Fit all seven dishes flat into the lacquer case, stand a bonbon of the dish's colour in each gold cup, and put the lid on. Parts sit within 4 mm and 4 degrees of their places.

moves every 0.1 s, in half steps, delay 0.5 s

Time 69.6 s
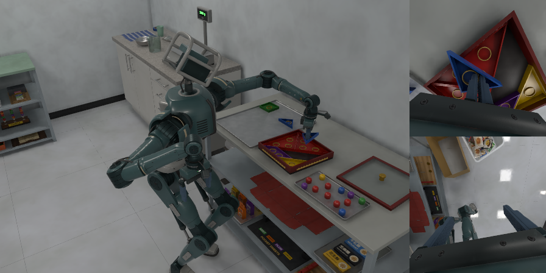C531 R480727524500600500425500434110e411702523 L623762660499600501453500412004e576698718

L505508483
L501502492500502500500
L501500498
hold
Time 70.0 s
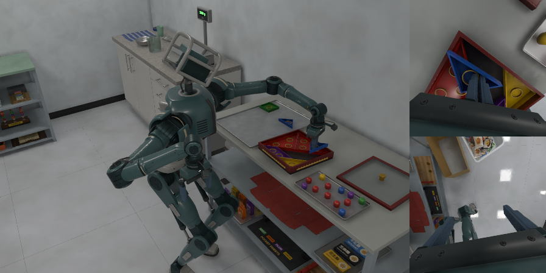C531 R480727524500600500425500433110e411702523 L626765643500600501432500426004e581699702

hold
hold
hold
L503502499500498500500
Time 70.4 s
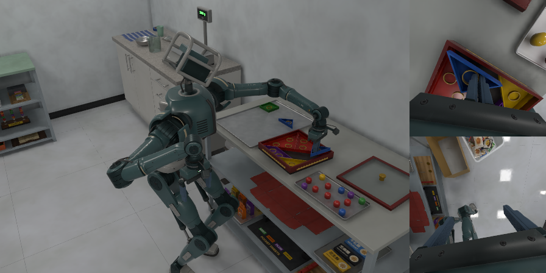C531 R480727524500600500425500433110e411702523 L627766641500600500430500429004e581700700

L505504498500496500500
L506506496501494498500
L504506495501494498500
L503508497
L503510499
L500512500
L500512500
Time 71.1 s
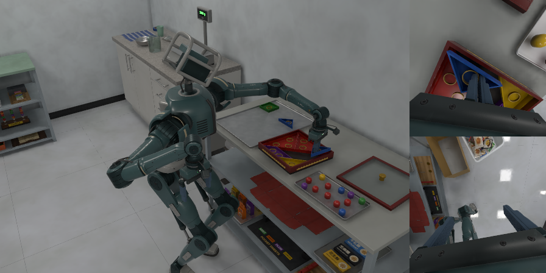C531 R480727524500600500425500434110e411702523 L628766641500600500431500427004e581700699

L500512500
L500510500
L500510500
L500512500
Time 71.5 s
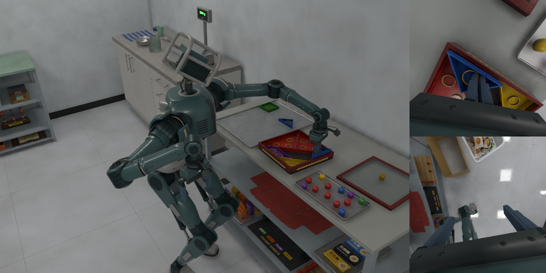C531 R480727524500600500425500434110e411702523 L628768640501600501433501426004e581701698

L500512500
L502510501
L503510499
L503512499
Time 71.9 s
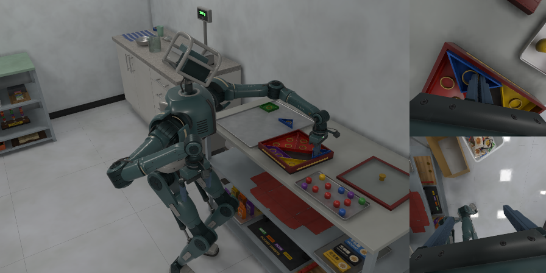C531 R480727524500600500425500434110e411702523 L628770640501600501433501426004e581702698

L502512501
L502510501
L502510501
L500508500
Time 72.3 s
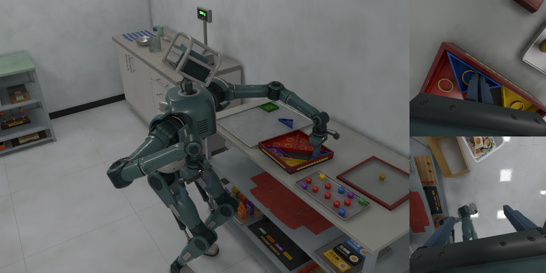C531 R480727524500600500425500434110e411702523 L628773640501600501433501426004e581704697

L500500500
hold
hold
hold
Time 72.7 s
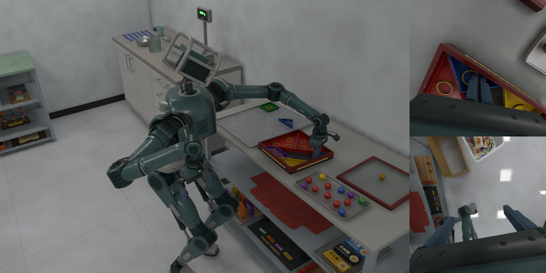C531 R480727524500600500425500433110e411702523 L629775640501600501433501426004e581705696

hold
hold
L500500500500500500510
L500500500500500500505
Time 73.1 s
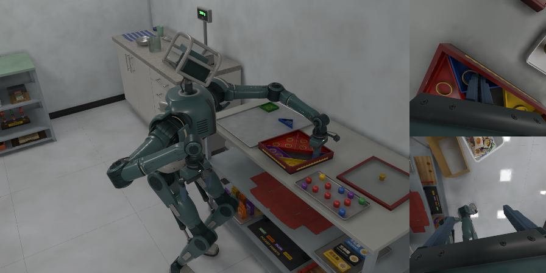C531 R480727524500600500425500434110e411702523 L629775640501600501433501426004e581705696

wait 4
L500498500
L500486500
L500468500
L498446505500498500500
L495434515500492500504
L492446542500480500500
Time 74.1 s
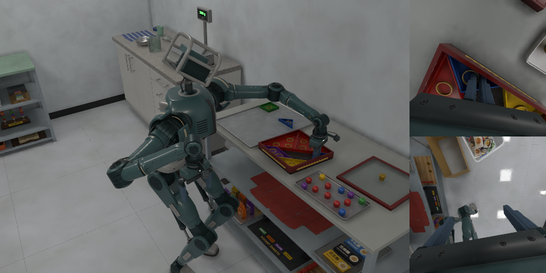C531 R480727524500600500425500434110e411702523 L629775640501600501433501426008e581705696

L488472573500466500500
L482492597499454502500
L479502607499448502500
L479504609500448500500
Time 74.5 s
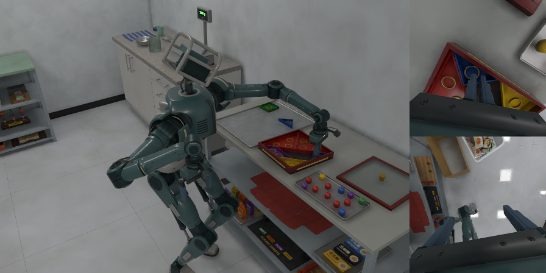C531 R480727524500600500425500434110e411702523 L628767641501600501434501425008e581702698

L479504609500448500500
L478504610499446502500
L478506610499446502500
L478506610500448500500
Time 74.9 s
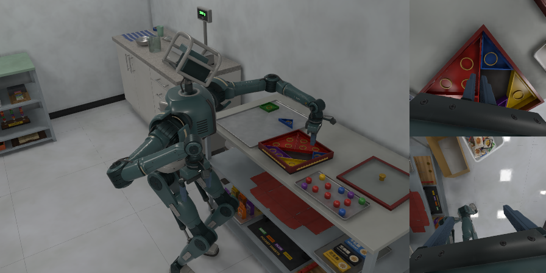C531 R480727524500600500425500433110e411702523 L625762657501600500456501410012e579698712

L478504610500448500500
L478504610500448500500
L479504609499448502500
L480504609499448502500
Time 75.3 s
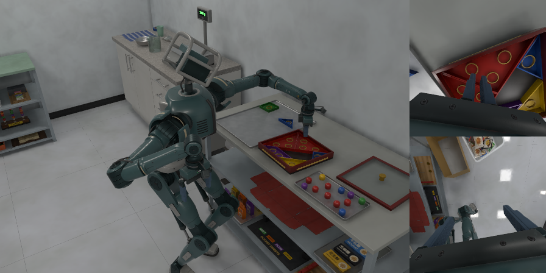C531 R480727524500600500425500434110e411702523 L620763682500600500497500400012e567699735

L480506609500446500500
L479508609502448501500
L478510606502450501500
L482514590500458500500
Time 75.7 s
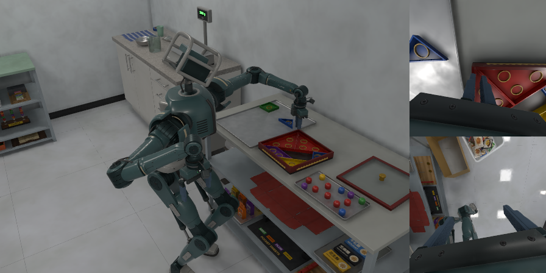C531 R480727524500600500425500434110e411702523 L616764702501600500530500405012e558700746

L488518573500464500500
L492518549500476500500
L493514530500486500500
L495506515500494500500
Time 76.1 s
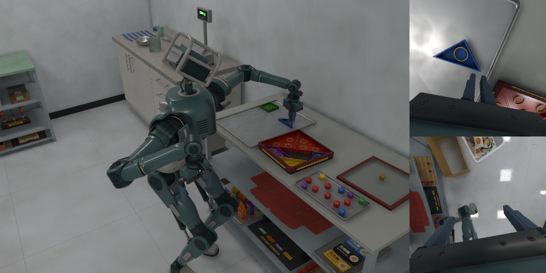C531 R479727524500600500425500434110e411702523 L612765725500600500563500423012e546700756

hold
hold
hold
L501512498
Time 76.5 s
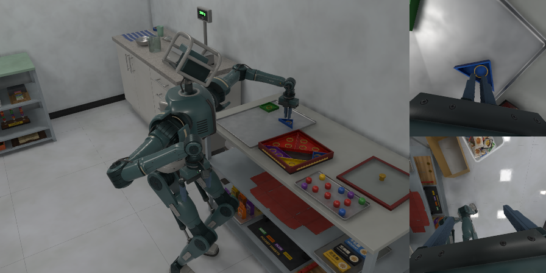C531 R480727524500600500425500434110e411702523 L609768739500600500580500440012e538700761

L501524498502500501500
L500530500
L500530500
L500526500
L500520500
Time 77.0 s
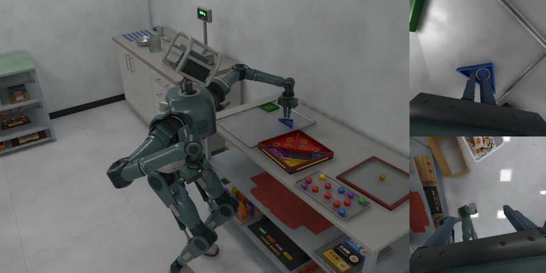C531 R480727524500600500425500434110e411702523 L609769740500600500580500440012e538700761

hold
hold
hold
hold
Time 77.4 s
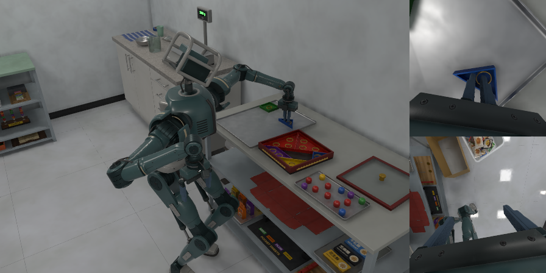C531 R480727524500600500425500433110e411702523 L609775740500600501580501440012e539700760

L500500500500500500497
L500500500500500500497
L500500500500500500497
L500500500500500500497
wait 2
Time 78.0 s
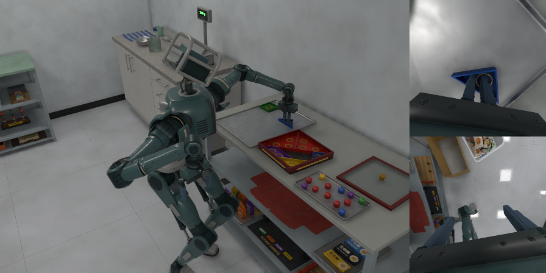C531 R480727524500600500425500433110e411702523 L609777740500600501580501440012e540700760

L500498500
L500486500
L500468500
L499450497e489506504
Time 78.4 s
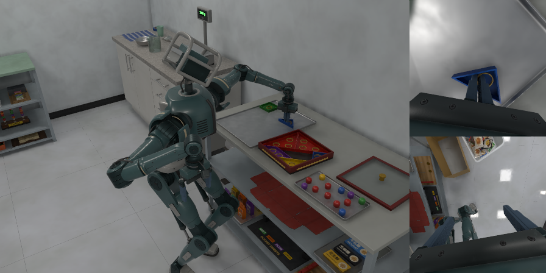C531 R480727524500600500425500434110e411702523 L609777740500600501580501440004e540700760

L499440493
L496444474
L490456448499502502500
L485476419499504502500
L482492401500506500500
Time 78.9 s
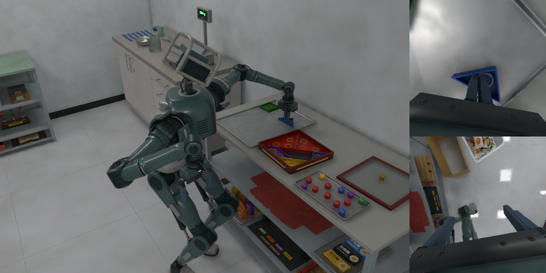C531 R480727524500600500425500434110e411702523 L609774740500600501580500440004e539700760

L481500393500506500500
L480500391500506500500
L480500391e543494473
L480500391497504501500e547494468
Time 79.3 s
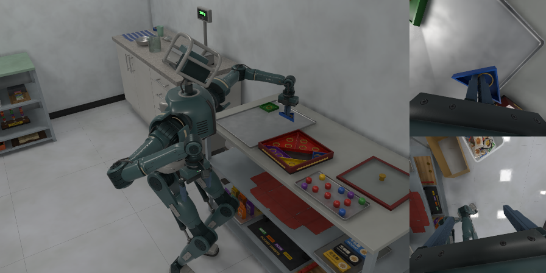C531 R480727524500600500425500434110e411702523 L608762732500600501580501440004e539701760

Re498498499 L480500391497506501500e552492462
Re501502498 L481500389498506499500e554494456
L483498390500506500500e556494448
L480500391500506500500e556496442
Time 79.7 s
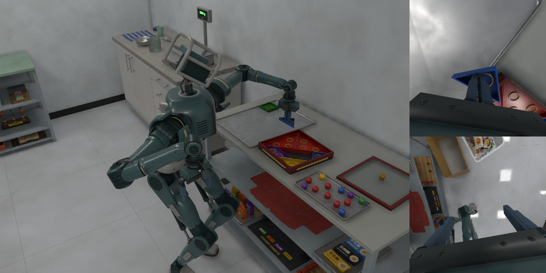C531 R480727524500600500425500434110e411702523 L604762710500600501577501436004e546701756

L479502393499506502500e555492439
L482504396498504499500
L486512413498504499500
L487518429
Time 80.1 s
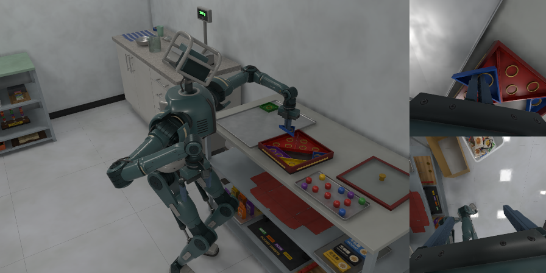C531 R480727524500600500425500433110e411702523 L600761687500600501575500434004e558699747

L490516452499502502500
L495510472500502500500
L499504487
L500502496
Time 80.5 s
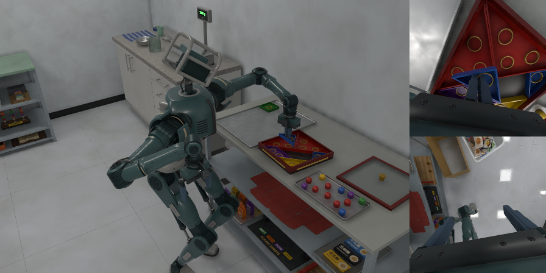C531 R480727524500600500425500433110e411702523 L596762668500600501573501431004e567698736

hold
hold
hold
L497502501500498500500
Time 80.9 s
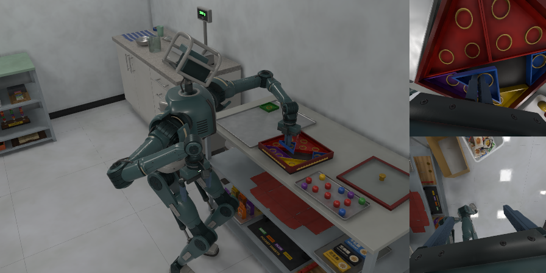C531 R480727524500600500425500433110e411702523 L594765657500600500571500430004e572699728

L495506502500496500500
L497508503503496499500
L499510502
L500510500500498500500
L500512500
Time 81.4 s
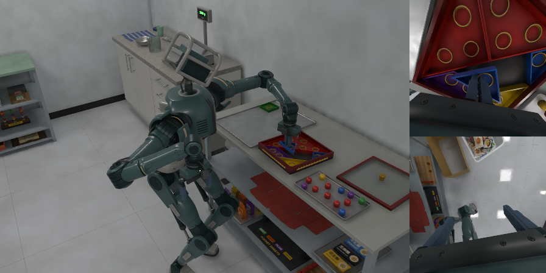C531 R480727524500600500425500433110e411702523 L594765656500600500571500430004e572699728

L500510500
L500510500
L500510500
L500512500
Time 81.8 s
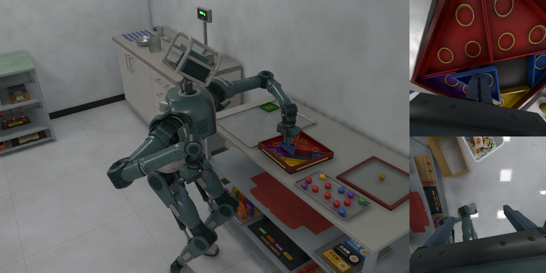C531 R480727524500600500425500433110e411702523 L594767657501600501573501432004e572700727

L500512500
L500512500
L499510502
L497510501
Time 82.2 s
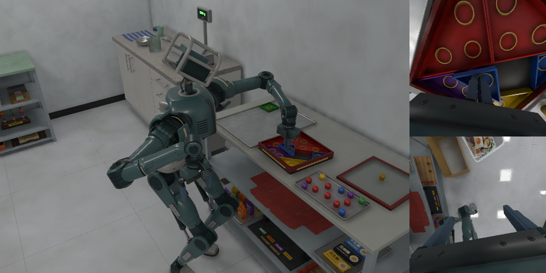C531 R480727524500600500425500433110e411702523 L594769657500600501573500432004e572700727

L497510501
L498510499
L500510500
L500510500
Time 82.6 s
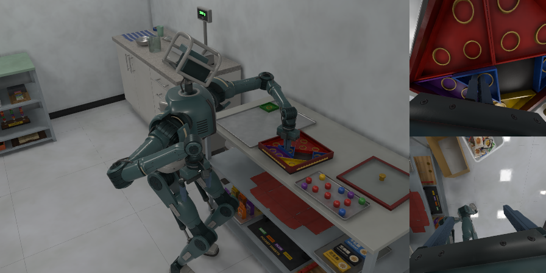C531 R480727524500600500425500433110e411702523 L594772657500600501573500432004e572701727

L499510502
L500508500
L500500500
hold
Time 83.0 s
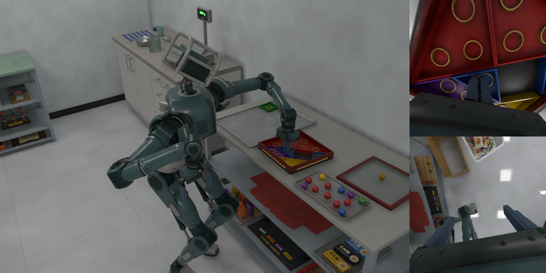C531 R480727524500600500425500433110e411702523 L593774657500600501573500432004e573702727

hold
hold
hold
hold
L500500500500500500510
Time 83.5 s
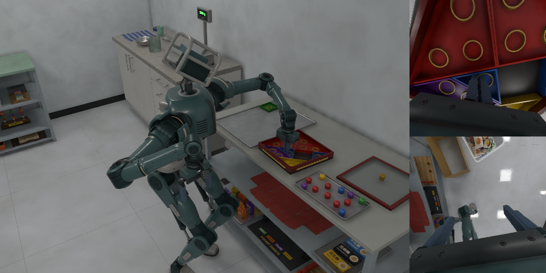C531 R480727524500600500425500433110e411702523 L593775657500600501573500432004e573703727

L500500500500500500505
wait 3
L500488500
L499472502
L499448506
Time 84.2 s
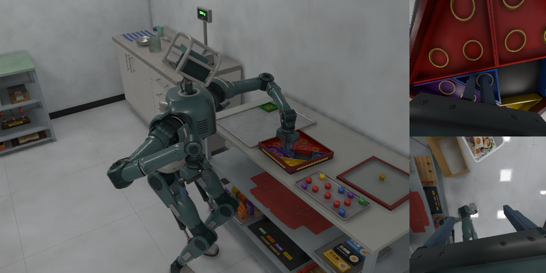C531 R480727524500600500425500433110e411702523 L593775657500600501573500432008e573703727

L499434513500500500537
L501444538500502500500
L498468569502504501500
L498488593500504500500
L498498604500506500500
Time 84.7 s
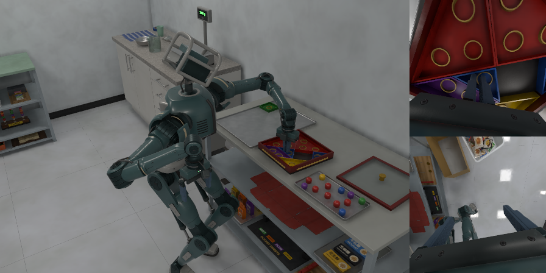C531 R480727524500600500425500433110e411702523 L593771657500600501573500432008e572701728

L498504610500506500500
L498504610502506501500
L498504610502504501500
L498504610500504500500
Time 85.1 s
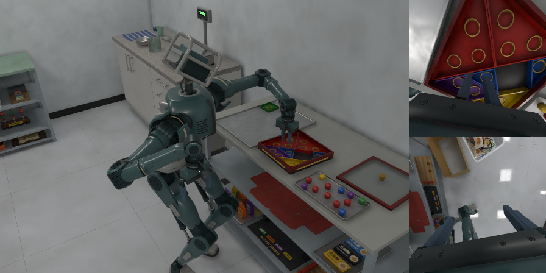C531 R480727524500600500425500433110e411702523 L593762665501600501572500431030e568699735

L498504610500506500500
L498502608500506500500
L498502610502506501500e429508532
L498504610e432510525
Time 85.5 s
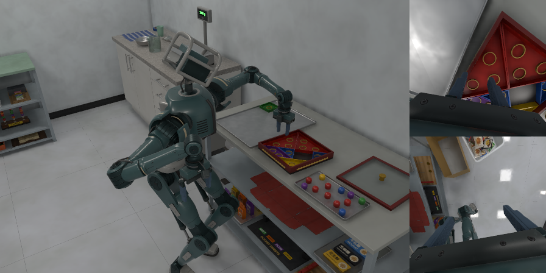C531 R480727524500600500425500433110e411702523 L593762687500600501569500428045e553700751

L498504610500504500500e438508521
L500502609500506500500e444502517
L498504610500506500500e453504512
L498502610500506500500e461504509
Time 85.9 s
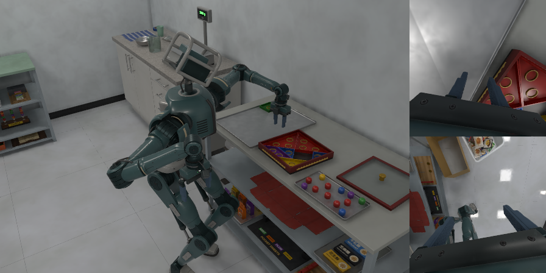C531 R480727524500600500425500433110e411702523 L592762713500600500566500425045e534701763

L498502610500506500500e466500507
L498502608503506499500e472502505
L498504608503506499500e486502503
L498504610500506500500e488502501
